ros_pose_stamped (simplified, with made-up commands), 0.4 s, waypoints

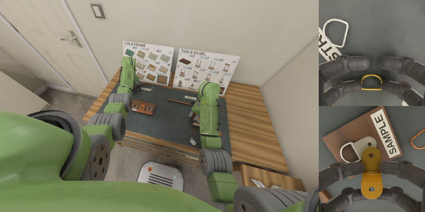R 491 -125 874, 0 -1 -100, -91 42 0, 18, tips 18 -17 131, 18 17 131, -18 9 128, -18 -9 128. L 648 365 833, 0 0 -100, -82 57 0, 11, tips 18 17 129, 18 -11 128, -18 -21 131, -18 21 131. Base. Camera 103 19 1502, 54 14 -83, 25 -97 0
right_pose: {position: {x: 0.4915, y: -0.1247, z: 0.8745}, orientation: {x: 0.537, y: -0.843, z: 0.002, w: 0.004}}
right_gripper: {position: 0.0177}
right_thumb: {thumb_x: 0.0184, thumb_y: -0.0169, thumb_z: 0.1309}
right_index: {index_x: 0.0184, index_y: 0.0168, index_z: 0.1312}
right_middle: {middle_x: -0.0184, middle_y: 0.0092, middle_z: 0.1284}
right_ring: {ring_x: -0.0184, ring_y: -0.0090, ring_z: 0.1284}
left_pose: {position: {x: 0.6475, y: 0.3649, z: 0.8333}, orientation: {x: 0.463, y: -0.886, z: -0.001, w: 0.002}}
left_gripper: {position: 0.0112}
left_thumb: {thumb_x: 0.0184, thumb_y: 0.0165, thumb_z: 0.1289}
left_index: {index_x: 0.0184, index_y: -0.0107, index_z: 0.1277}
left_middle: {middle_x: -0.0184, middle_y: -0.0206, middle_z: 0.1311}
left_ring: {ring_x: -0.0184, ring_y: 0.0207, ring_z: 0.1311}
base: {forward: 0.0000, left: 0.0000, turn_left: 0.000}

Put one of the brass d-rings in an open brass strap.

right_pose: {position: {x: 0.4845, y: -0.0151, z: 0.8716}, orientation: {x: 0.669, y: -0.743, z: -0.001, w: 0.002}}
right_gripper: {position: 0.0033}
right_thumb: {thumb_x: 0.0184, thumb_y: -0.0128, thumb_z: 0.1290}
right_index: {index_x: 0.0184, index_y: 0.0093, index_z: 0.1277}
right_middle: {middle_x: -0.0184, middle_y: 0.0096, middle_z: 0.1284}
right_ring: {ring_x: -0.0184, ring_y: -0.0084, ring_z: 0.1275}
left_pose: {position: {x: 0.6479, y: 0.3649, z: 0.8326}, orientation: {x: 0.461, y: -0.888, z: 0.000, w: 0.000}}
left_gripper: {position: 0.0111}
left_thumb: {thumb_x: 0.0184, thumb_y: 0.0154, thumb_z: 0.1280}
left_index: {index_x: 0.0184, index_y: -0.0110, index_z: 0.1279}
left_middle: {middle_x: -0.0184, middle_y: -0.0101, middle_z: 0.1265}
left_ring: {ring_x: -0.0184, ring_y: 0.0112, ring_z: 0.1271}
base: {forward: -0.0005, left: 0.0003, turn_left: 0.000}
